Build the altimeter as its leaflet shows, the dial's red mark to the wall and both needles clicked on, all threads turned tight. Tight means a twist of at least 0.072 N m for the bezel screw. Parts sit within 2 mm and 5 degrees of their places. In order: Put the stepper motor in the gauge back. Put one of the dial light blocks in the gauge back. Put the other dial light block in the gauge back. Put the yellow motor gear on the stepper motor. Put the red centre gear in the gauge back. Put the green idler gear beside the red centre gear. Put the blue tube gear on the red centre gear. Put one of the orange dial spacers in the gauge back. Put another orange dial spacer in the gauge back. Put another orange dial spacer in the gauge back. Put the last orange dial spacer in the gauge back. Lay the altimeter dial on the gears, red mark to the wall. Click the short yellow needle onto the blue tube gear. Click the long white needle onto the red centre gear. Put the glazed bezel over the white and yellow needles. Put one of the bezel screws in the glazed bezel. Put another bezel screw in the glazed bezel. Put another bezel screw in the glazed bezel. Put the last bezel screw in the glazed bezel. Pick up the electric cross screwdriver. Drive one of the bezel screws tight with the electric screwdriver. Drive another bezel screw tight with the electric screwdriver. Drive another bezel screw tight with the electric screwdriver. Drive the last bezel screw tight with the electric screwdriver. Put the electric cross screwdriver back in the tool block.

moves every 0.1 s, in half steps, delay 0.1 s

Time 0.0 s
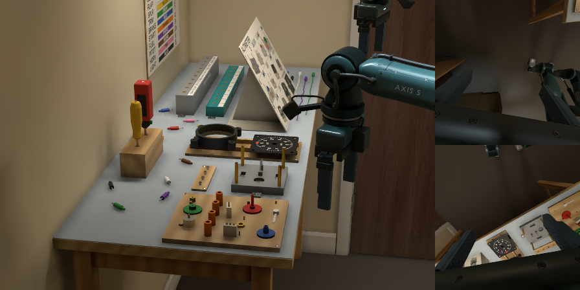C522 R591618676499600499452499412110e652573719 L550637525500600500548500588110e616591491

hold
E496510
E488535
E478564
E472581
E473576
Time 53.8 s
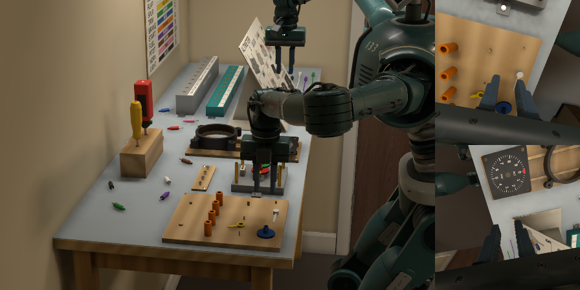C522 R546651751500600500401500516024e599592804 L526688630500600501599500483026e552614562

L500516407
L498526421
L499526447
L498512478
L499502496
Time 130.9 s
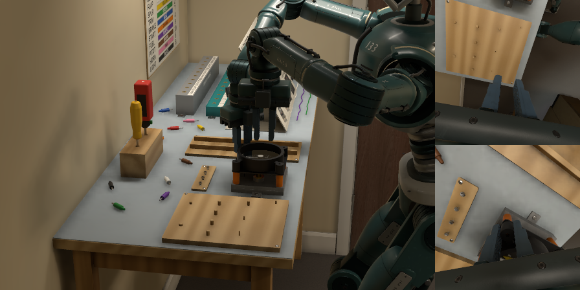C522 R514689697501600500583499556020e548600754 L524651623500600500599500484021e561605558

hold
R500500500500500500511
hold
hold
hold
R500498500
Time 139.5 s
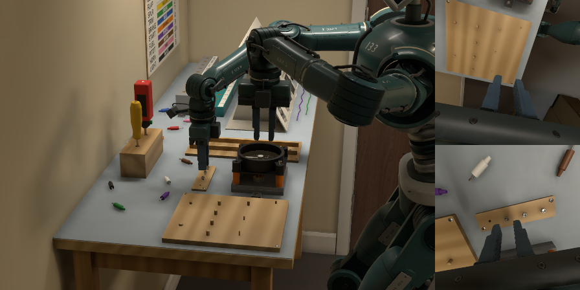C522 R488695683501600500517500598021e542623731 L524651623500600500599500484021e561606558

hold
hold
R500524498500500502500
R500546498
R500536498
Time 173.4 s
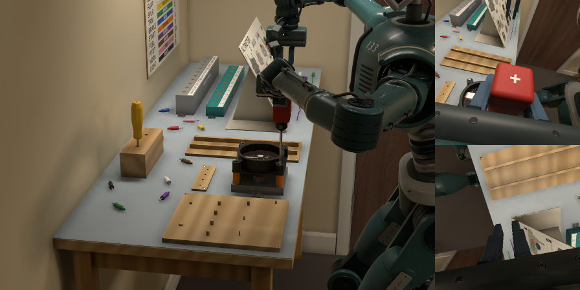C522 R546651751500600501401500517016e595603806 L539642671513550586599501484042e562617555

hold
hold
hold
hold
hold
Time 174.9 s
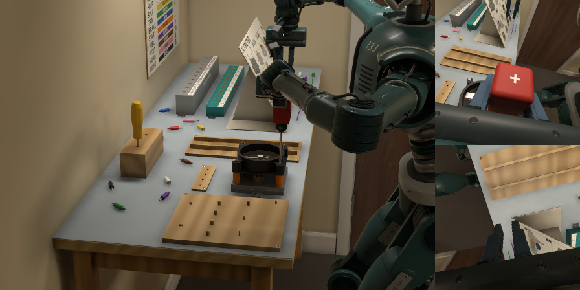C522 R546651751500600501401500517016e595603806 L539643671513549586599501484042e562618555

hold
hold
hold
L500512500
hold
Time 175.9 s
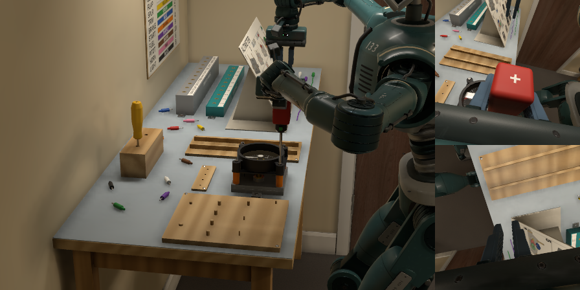C522 R546651751500600501401500517016e595603806 L539643671513549586599501484042e562618555

hold
hold
L502512500
L502514500
hold
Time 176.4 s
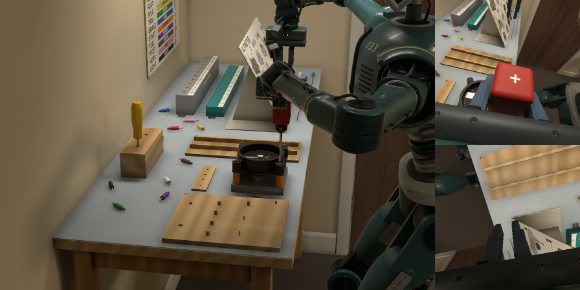C522 R546651751500600501401500517016e595603806 L539643671513549586599501485042e562618555

hold
hold
hold
hold
hold
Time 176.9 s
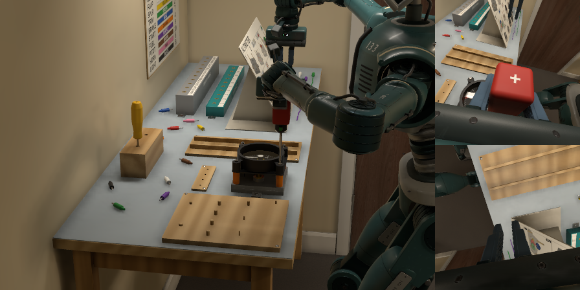C522 R546651751500600501401500517016e595603806 L538643671512549586599501486042e563618555

hold
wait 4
L502508498498502500500
L502498498500500500500
L500488498
L500478498
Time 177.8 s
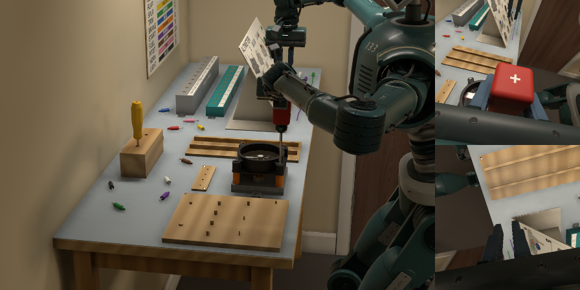C522 R546651751500600501401500517016e595603806 L539643671511549587599501486042e563618554

L500464500
L503456506
L508480537
L510494571500502500500e437468546
L515500587498504500500e425460560
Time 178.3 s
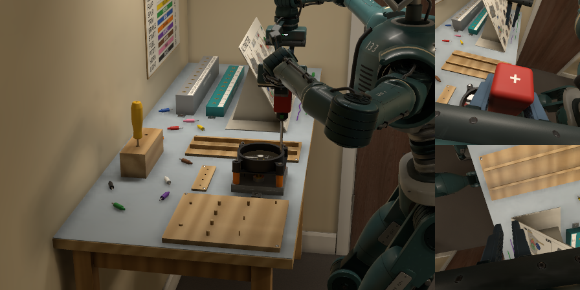C522 R546651751500600501401500517016e595603806 L540637676512549586599501486042e560616557

L515500589e427460570
L514502581500502500500e439462568
L512506569e452464563
L507512539
L502518514
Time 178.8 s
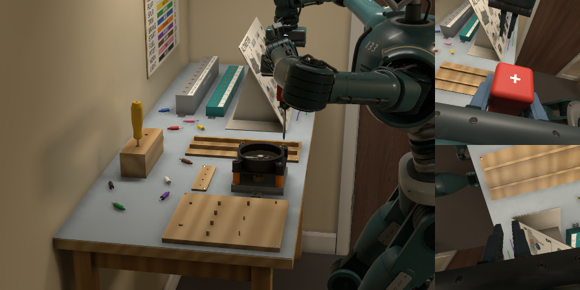C522 R546651751500600501401500517016e595603806 L544638698514550585599501483042e542605575

L500512500500500500500
hold
hold
hold
hold
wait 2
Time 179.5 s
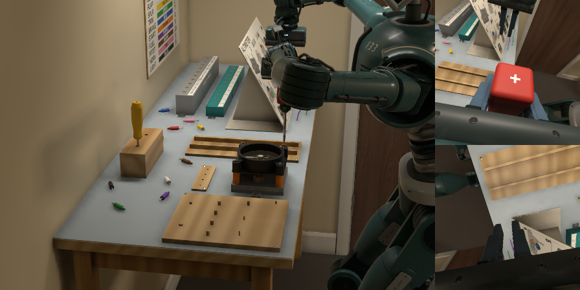C522 R546651751500600501401500517016e595603806 L544640698514550585599501483042e540605577

L500504500
L500510500
L500510500
L500508500
hold
hold
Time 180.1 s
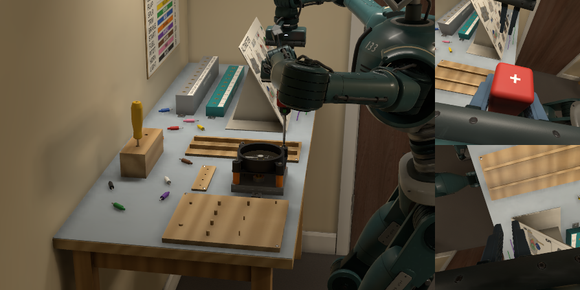C522 R546651751500600501401500517016e595603806 L544642698514550585599501483042e540606577

L500508498
L500512498
L500514500
hold
hold
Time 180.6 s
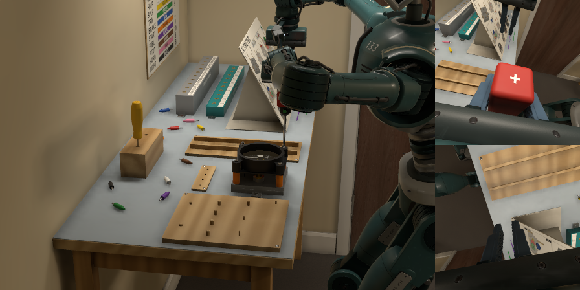C522 R546651751500600501401500517016e595603806 L544642698514549586599501483042e540606576

hold
L498514500
hold
L500514500
L500514500
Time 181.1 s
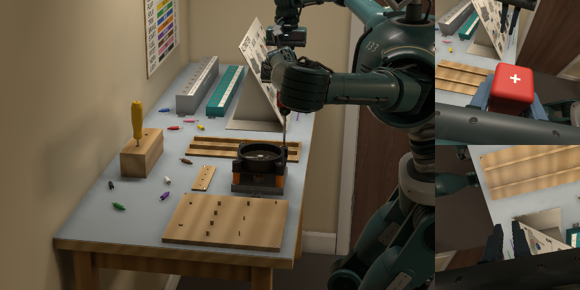C522 R546651751500600501401500517016e595603806 L543642698514550586599501483042e540606577

hold
hold
L500514500
hold
L500514500
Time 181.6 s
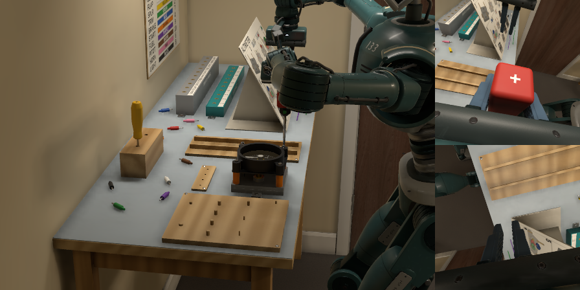C522 R546651751500600501401500517016e595603806 L544643698514549586599501483042e540606576

hold
L498514500
hold
hold
L500514500498500500500
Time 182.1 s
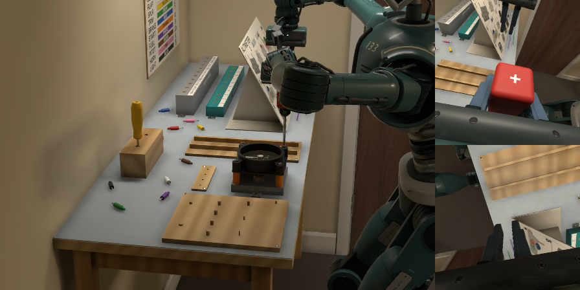C522 R546651751500600501401500517016e595603806 L543643698514549586599501483042e540607576

hold
hold
hold
L500514500
hold
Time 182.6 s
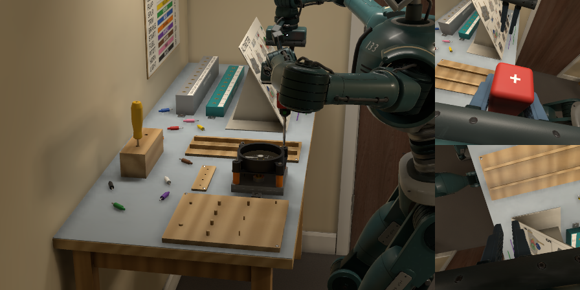C522 R546651751500600501401500517016e595603806 L543643698514549586599501483042e540606576

hold
hold
hold
L500514498
hold
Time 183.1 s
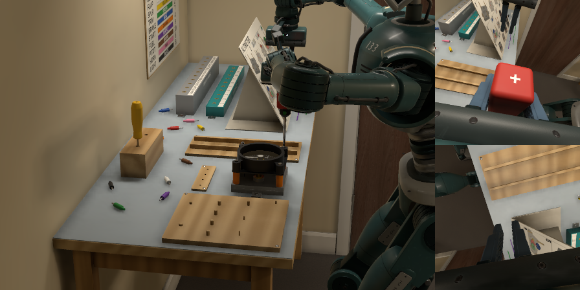C522 R546651751500600501401500517016e595603806 L543643698514550586599501483042e540606577

hold
hold
hold
hold
hold
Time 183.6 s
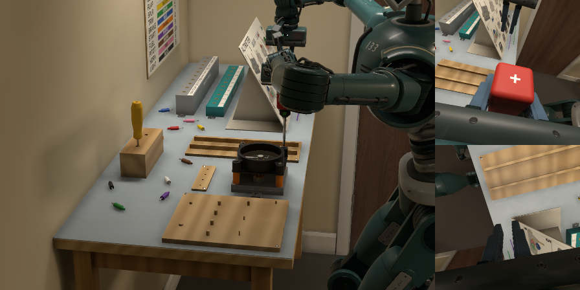C522 R546651751500600501401500517016e595603806 L543643698514549586599501484042e540607576

hold
L502514500
L502514500
hold
hold
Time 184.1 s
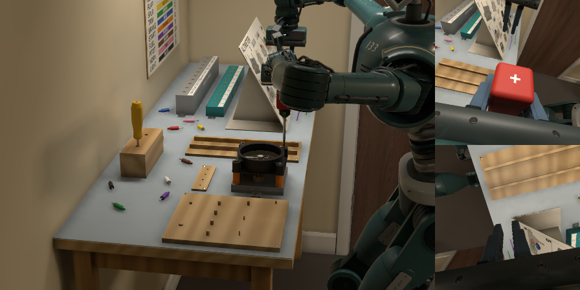C522 R546651751500600501401500517016e595603806 L543643698512549586599500486042e540606576

hold
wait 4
L500506498498502500500
L500500498500500500500
L500490498
L500478498
